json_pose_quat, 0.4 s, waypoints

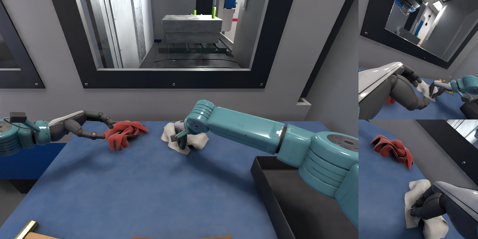R 667 -10 18, 0 0 -100, 93 37 0, 0, tips 15 38 126, 21 49 125, 6 50 125. L 591 220 156, -8 -95 -31, -100 9 0, 40, tips 15 -19 124, 22 -74 125, 4 -74 125. Base. Head 0 36. Camera 203 0 469, 81 0 -58, 0 -100 0
{"right": {"position": [0.667, -0.010, 0.018], "rotation": [0.000, -0.560, -0.829, -0.002], "gripper": 0.000, "thumb": [0.015, 0.038, 0.126], "index": [0.021, 0.049, 0.125], "middle": [0.006, 0.050, 0.125]}, "left": {"position": [0.591, 0.220, 0.156], "rotation": [0.432, 0.546, -0.597, 0.398], "gripper": 0.040, "thumb": [0.015, -0.019, 0.124], "index": [0.022, -0.074, 0.125], "middle": [0.004, -0.074, 0.125]}, "base": [0.000, 0.000, 0.000], "head": [-0.001, 0.621]}

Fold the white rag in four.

{"right": {"position": [0.666, -0.010, 0.029], "rotation": [-0.003, -0.560, -0.829, -0.004], "thumb": [0.018, 0.073, 0.110], "index": [0.019, 0.029, 0.115], "middle": [0.005, 0.041, 0.120]}, "left": {"middle": [0.004, -0.074, 0.126]}}
